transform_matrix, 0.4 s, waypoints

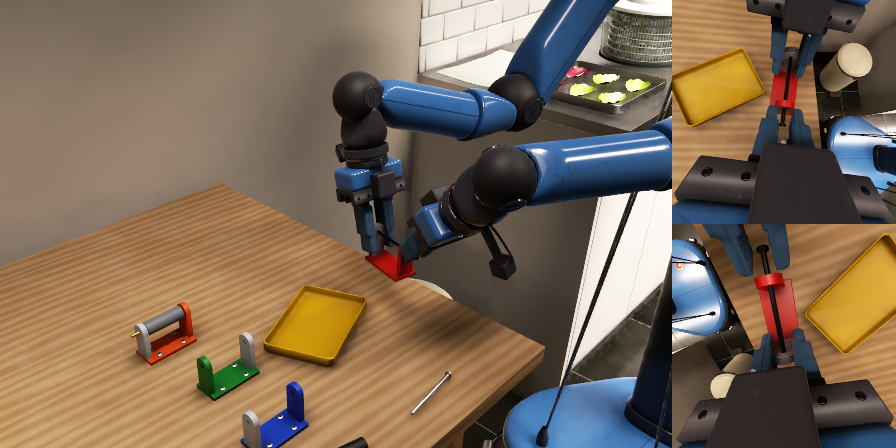R 611 -263 100, 3 26 -97, 99 -13 0, 24. L 623 -175 131, -9 -65 -76, -99 15 0, 17. Camera 1277 388 649, -58 -65 -49, -75 66 0
right matrix: 0.130 0.991 0.031 0.611 0.957 -0.134 0.256 -0.263 0.257 -0.003 -0.966 0.100; gripper: 0.024
left matrix: -0.113 -0.989 -0.092 0.623 -0.749 0.145 -0.647 -0.175 0.653 -0.004 -0.757 0.131; gripper: 0.017

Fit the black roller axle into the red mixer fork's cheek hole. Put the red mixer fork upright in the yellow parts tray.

right matrix: 0.130 0.991 0.032 0.611 0.957 -0.134 0.257 -0.263 0.259 -0.003 -0.966 0.101; gripper: 0.000
left matrix: -0.112 -0.989 -0.092 0.626 -0.749 0.146 -0.646 -0.155 0.653 -0.003 -0.757 0.118
